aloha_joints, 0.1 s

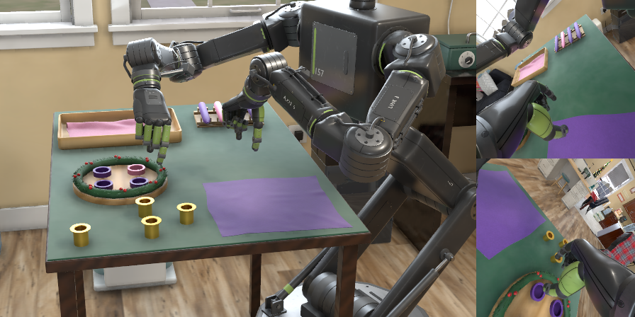R joints 69 26 -57 84 81 -74 -34, 546 -47 104, 14 -1 -99, 17 99 1, 40, tips 15 10 125, 15 84 126, 7 44 74, -10 40 66, -22 39 59. L joints 66 30 -65 123 81 -74 -6, 327 -17 102, 2 -1 -100, 4 100 -1, 39, tips 15 -9 124, 15 -84 125, 6 -43 74, -10 -40 67, -21 -39 60. Torso joints 306. Base. Camera 1216 1365 720, -49 -79 -38, -85 53 1
[1.147, 0.521, -1.134, 2.144, 1.417, -1.286, -0.109, 0.41, 0.015, -0.009, 0.124, 0.015, -0.084, 0.125, 0.006, -0.043, 0.074, -0.010, -0.040, 0.067, -0.021, -0.039, 0.060, 1.196, 0.461, -0.993, 1.471, 1.420, -1.289, -0.599, 0.41, 0.015, 0.010, 0.125, 0.015, 0.084, 0.126, 0.007, 0.044, 0.074, -0.010, 0.040, 0.066, -0.022, 0.039, 0.059, 0.306, 0.000, 0.000, 0.000]

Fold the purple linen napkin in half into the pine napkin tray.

[1.105, 0.695, -1.073, 2.249, 1.568, -1.299, -0.275, 0.40, 0.015, -0.009, 0.124, 0.015, -0.084, 0.125, 0.006, -0.043, 0.074, -0.010, -0.040, 0.067, -0.021, -0.040, 0.060, 1.203, 0.416, -1.039, 1.559, 1.354, -1.274, -0.381, 0.41, 0.015, 0.010, 0.125, 0.015, 0.084, 0.126, 0.007, 0.044, 0.074, -0.010, 0.040, 0.065, -0.021, 0.039, 0.059, 0.307, 0.000, 0.000, 0.000]
